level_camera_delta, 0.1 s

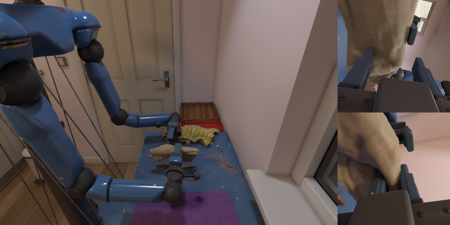R 19 538 626, 14 -4 99, 0 -100 -4, 25. L -17 543 669, -14 3 -99, 0 -100 -3, 71. Base. Camera 1504, -2 48 87, 100 5 0

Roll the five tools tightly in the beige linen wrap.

R500500500500500500499 L498499486500500500497 B500500500
